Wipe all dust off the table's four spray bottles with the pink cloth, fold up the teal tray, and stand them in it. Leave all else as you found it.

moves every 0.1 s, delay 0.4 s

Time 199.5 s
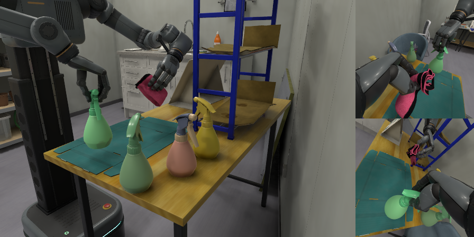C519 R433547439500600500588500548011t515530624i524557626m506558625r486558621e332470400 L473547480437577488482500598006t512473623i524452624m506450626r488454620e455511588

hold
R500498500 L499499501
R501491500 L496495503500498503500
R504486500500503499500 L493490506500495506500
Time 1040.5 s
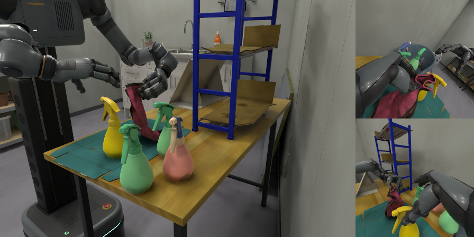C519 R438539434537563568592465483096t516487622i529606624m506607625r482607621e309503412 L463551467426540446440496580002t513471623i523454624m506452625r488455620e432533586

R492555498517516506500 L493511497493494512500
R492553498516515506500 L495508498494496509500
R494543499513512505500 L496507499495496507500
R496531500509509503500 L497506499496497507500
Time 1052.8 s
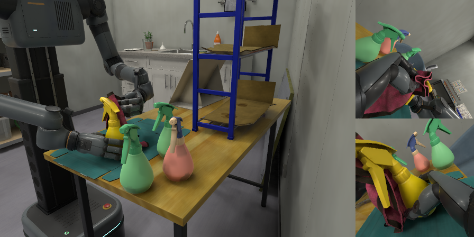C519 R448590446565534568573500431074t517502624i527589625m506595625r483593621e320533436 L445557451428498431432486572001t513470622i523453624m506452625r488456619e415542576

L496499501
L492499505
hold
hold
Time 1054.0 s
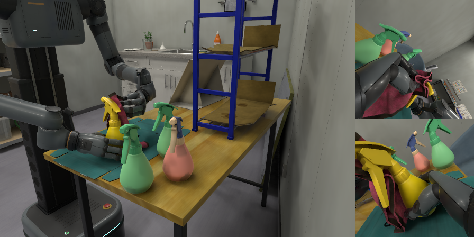C519 R448590446565534568573500431074t517502624i527590625m506595625r483593621e320533436 L449558452427498431432486572001t513470622i523453624m506452625r488456619e416542575

L521491522
L512494513
L504498504
hold
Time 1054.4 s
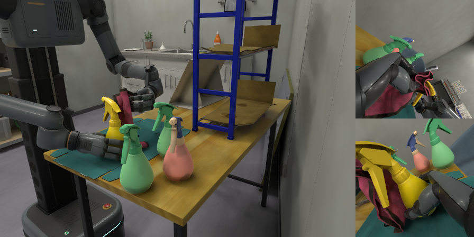C519 R448590446565534568573500431074t517502624i527590625m506595625r483593621e320533435 L458555461427498431432486572002t513470623i523453624m506452625r488455620e419540580

hold
L500500500
hold
hold
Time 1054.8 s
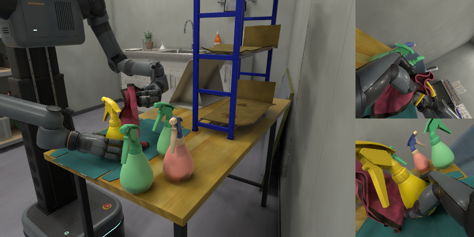C519 R448590446565534568573500431074t517502624i527590625m506595625r483593621e320533435 L461553465427498431432486572002t513470623i523453624m506452625r488454620e419539582

Rt501532498i499481499m500486499r500495500 L503492502
Rt500514500i499492500m500494500r500498500 L506483506
Rt500499500i500501500m500501500r500501500 L510474510500499500500
L513470515500497501500
Rt500499500i500502500m500502500r500502500 L516475522500492502500
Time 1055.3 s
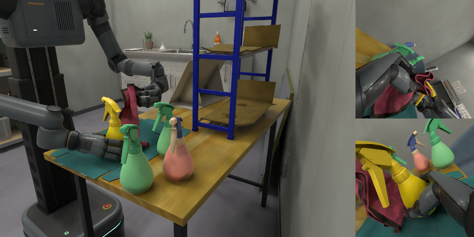C519 R448590446565534568573500431074t517502624i527590625m506595625r483593621e320533435 L461552465427498431432486572002t513470623i523453624m506452625r488454620e420539582

Rt500499500i500502500m500502500r500502500 L517485530500487504500
Rt500497500i500504500m500504500r500505500 L519492535500483505500t505483495i499510496m500507497
Rt499491499i501512499m500509500r499508500 L519496537500481505500
Rt499488498i501514498r499510500 L519498538500480505500t506479494i499512495m500508496
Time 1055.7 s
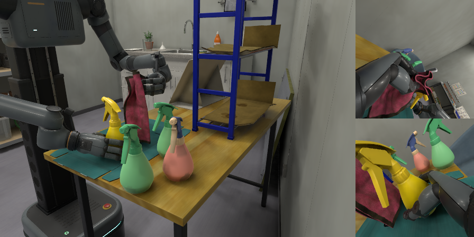C519 R448590446564534568573500431080t518498623i528592624m506597625r483594621e320533435 L466541472431498427428485568002t513470623i523453624m506452625r488454620e420537589

R500500500t500492499i501510499r499508500 L519498538500480505500t506476492i499514494m500509495r500501500
Ri500503500r499507500 L519498538501480506500t507472490i499516492m500510494e475488524
R500500499 L519498537501480506500t507469488i499518491m500511494r500502499
R498500497t500501500i500498501r500505499 L519498537500480506500t508466486i498519490m500512493r500502499
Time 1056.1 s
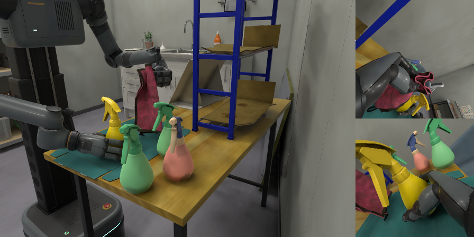C519 R448590446565534568573500431096t517490622i529604624m506605625r482602621e320533436 L475539487454494412414479546001t513470623i523453624m506451625r488454620e408534600

R495499494 L519497535500480505500
R490497489 L519496534501480505500
R485494484r500501500 L518496534500480505500t508468486
R481491481r500498500 L518497535500479505500
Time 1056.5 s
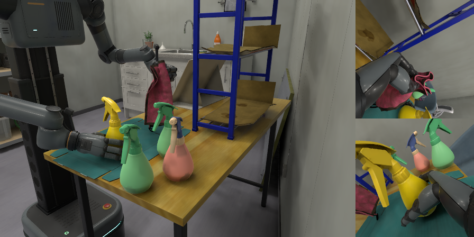C519 R448590446565534568573500431096t517486622i529607623m506607625r482606622e320533436 L484538501479493403407472522001t512469623i523453624m506451626r488456619e401530608

R480487479 L518498535501479506500i498521489e465516458
R481482480r500498500 L519499535501479506500e475512462
R485479483 L520498535501479506500e483510466
R492485490 L520498534500480506500e489510466
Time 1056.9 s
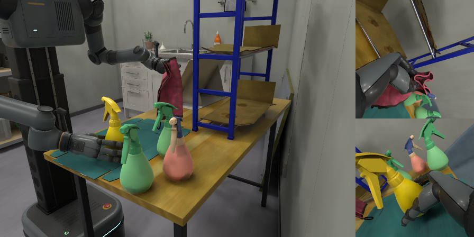C519 R442587440565534568573500431096t517487621i529606623m506607625r482609621e314531434 L494536519513493401407464491000t512468622i524452624m506450626r488457619e382533601

L519498533500480505500e494510467
L516499527501483505500e498508474
L511500518501488504500e501505482
L506500509500493502500e501503489
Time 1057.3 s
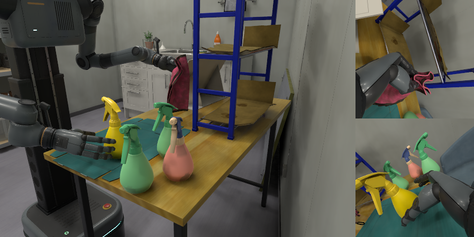C519 R435580432565535568572500431096t517487621i529606623m506607625r482608621e308525430 L503535535542497409418456464000t512467622i524452624m506449626r488457619e375537587

Lt508472488i498520490m500514492
Lt507479493i499515493m500511494r500499500
Lt506487496i499511495m500509495r500498501
Lt506488497
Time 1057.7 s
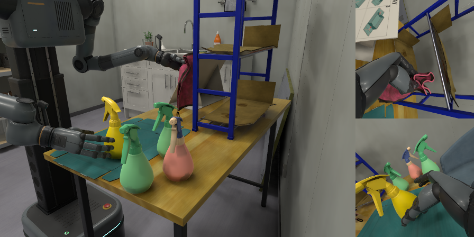C519 R435580432565534568573500431096t517487621i529606623m506607625r482608621e308525430 L509534544558500418428453449000t512467622i524452624m506449627r488457619e375539580

Li499511495
hold
hold
hold
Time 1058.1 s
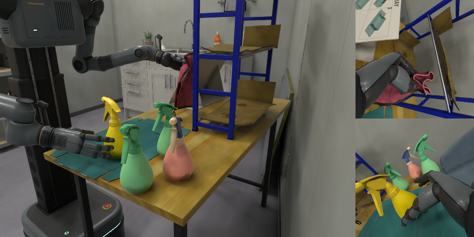C519 R435580432565534568573500431096t517487621i529606623m506607625r482608621e308525430 L509534544558500419428453449001t512468622i524451624m506449627r488455619e375539580

hold
hold
R495491495500495499500t500507502i500497501m500496500r500495500e498496496
R490480488499489498500t500513502i499491501m500491500r501490500e496492493
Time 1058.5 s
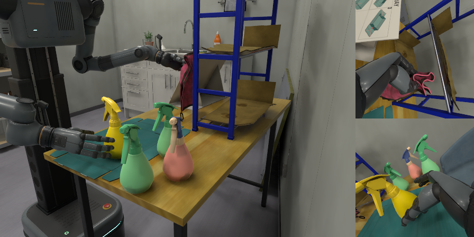C519 R435580433565534568573500431096t517487621i529606623m506607625r482608621e308525430 L509534544558500419428453449001t512468622i524451624m506449626r488455620e375539580

R485468481498483496500t500514502i499489501m500488500r501487500e496488490 L500500500
R482460477498479495500i499488500m500488500r501487500e499486486
R481456474498477495500i499490500m500489500r501494500e504484482
R481454475498475495500i500495500m500495500r501494500e510484480
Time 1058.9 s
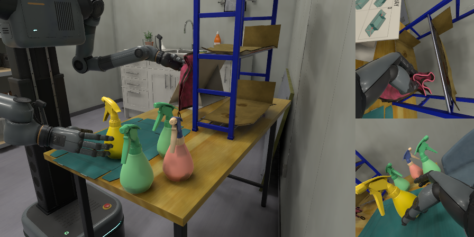C519 R434578431561534571576500435096t517490622i529604624m506605625r482604621e307524429 L509534544558500419428453449001t512468622i524452624m506449626r488455620e375539580

R484452481496475494500t500491498i500499500m500499500e514483480
R488450488493474494500t500504500i499493500m500496500e516481479
R493448497488473494500t500500499i500498500m500498500e517479479
R498446506484473493500t500503500e518477479
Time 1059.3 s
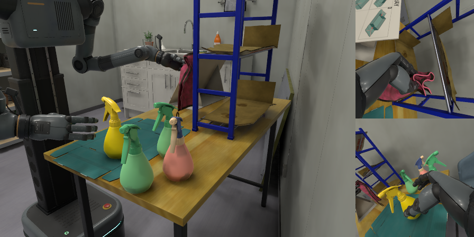C519 R424558421536534587593491465069t517503624i527589625m506589625r483591621e308516421 L509534544558500419428453449001t512468622i524452624m506449626r488455620e375539580

R503448513481474492500t500502499
R507453517479474491500t500506500i500498500m500498500
R513469521476477491500t500517500i499491500m500495500
R521487525472480490500t499501500i500501500m500501500
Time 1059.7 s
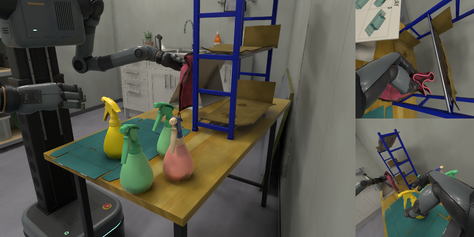C519 R420540419509544589598481500067t517503624i527585625m506587625r484588621e313510415 L509534544558500419428453449001t512468622i524451624m506449626r488455620e375539580

R529506530470483489500m500502500
R534518533468485488500
R536525534467486488500t500497500
R535526533468486487500
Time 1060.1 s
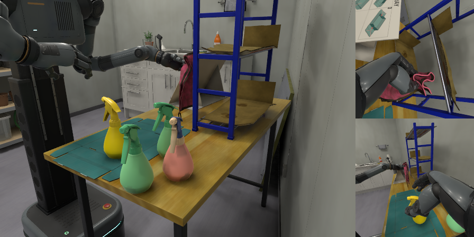C519 R423525426487572568588476541054t517512624i527581625m506584625r484588621e322502408 L509534544558500419428453449001t512468622i524452624m506449626r488455620e375539580

R528521527474489489500
R520515520481492491500
R511508510489496495500
R503503503
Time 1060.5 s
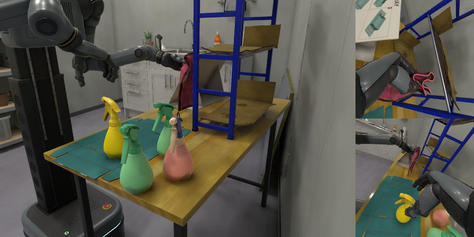C519 R439535440492598519570492571064t516506624i527587625m506587625r484588621e339502407 L509534544559500419429453449001t512468622i524452624m506449626r488455620e375539580

hold
hold
hold
hold
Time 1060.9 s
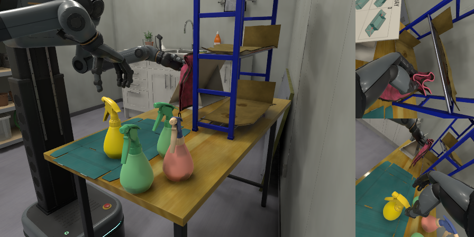C519 R445539445499600500564500577064t517506624i527587625m506587625r484588621e345502408 L509534544558500419429453449001t512468622i524452624m506449626r488455620e375539580

hold
R498508501500501500500t500503500i500496500m500496500r500496500
R496516503500502500500t500504500i500495500m500495500r500495500
R495522503t500504500m500495500r500495500e493505502
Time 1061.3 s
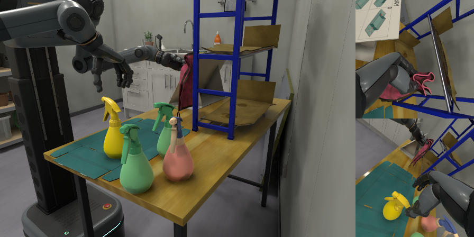C519 R445539445500600500564500577064t516506624i527587625m506587625r484588621e345502408 L509534544558500419428453449001t512468622i524452624m506449626r488455620e375539580

R496524503t500504500i500495500m500495500r500495500
R497525502500501500500t500504500i500495500m500495500r500495500
R498523502500502500500t500504500i500495500m500495500r500495500
R499519501t500504500i500495500m500495500r500495500
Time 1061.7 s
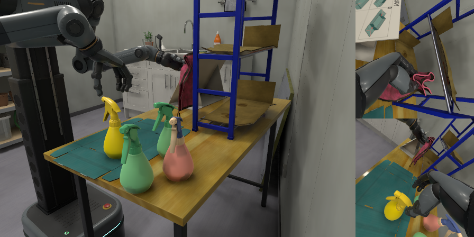C519 R444545446500600501566500575057t517509624i527583625m506583625r484583621e343504408 L509534544558500419428453449001t512468622i524452624m506449626r488455620e375539580

R500516501t500504500i500495500m500495500r500495500
R500512500t500504500i500495500m500495500r500495500
R500508500t500504500i500495500m500495500r500495500
Rt500505500i500495500m500495500r500495500
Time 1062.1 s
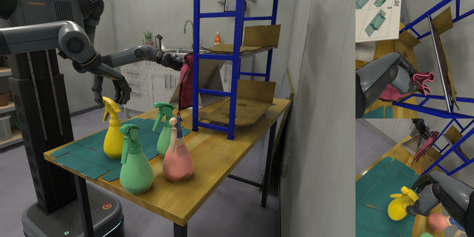C519 R443554446499600500567500574048t517513624i526578625m506577625r485578621e341507410 L509534544558500419428453449001t512468622i524452624m506449626r488455620e375539580

R499501500t500505500i500495500m500495500r500496500
Rt500505500i499495500m500495500r500495500
Rt500505500i499495500m500495500r500496500
Rt500505500i499495500m500495500r500496500
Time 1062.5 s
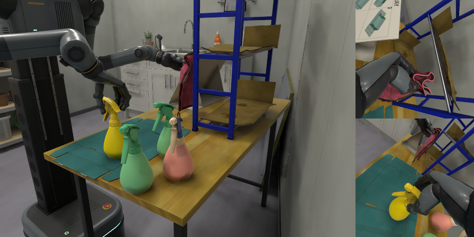C519 R443559446499600500567500574035t517519624i526570625m506570625r485571621e341509411 L509534544558500419428453449001t512468622i524452624m506449626r488455620e375539580

Rt500506500i499494500m500495500r500496500
Rt500506500i499494500m500495500r500496500
Rt500506500i499494500m500494500r500496500
Rt500506500i499494500m500494500r500495500
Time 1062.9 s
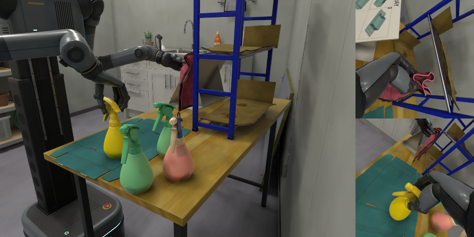C519 R443559446500600500567500574023t517524624i525564625m506564625r486566621e341509411 L509534544558500419428453449001t512468622i524452624m506449626r488455620e375539580

Rt501508498i500495498m500498499r501492500
Rt502521493i499489495m500495497
Rt504534485i499483492m500492495r500496498
Rt504536484i498480491m500490495r500495498
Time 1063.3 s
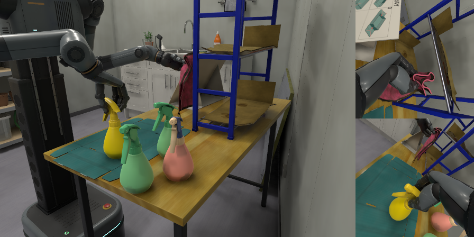C519 R443558446500600500567500574014t517529624i525559626m506559626r486561621e341509411 L509534544558500419428453449001t512468622i524452624m506449626r488455620e375539580

Rt505535484i498478491m500488495
Ri498478490r500496499
Rr500496498
Rr500495498
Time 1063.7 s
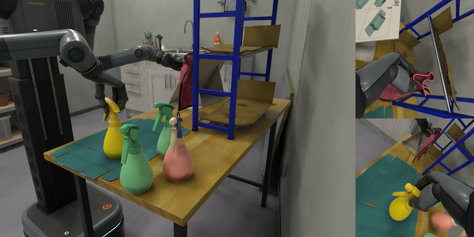C519 R443559446499600500567500574011t517532623i525559625m506559625r487557621e341509411 L509534544558500419428453449001t512468622i524452624m506449626r488455620e375539580

hold
hold
R500488500
R501475500
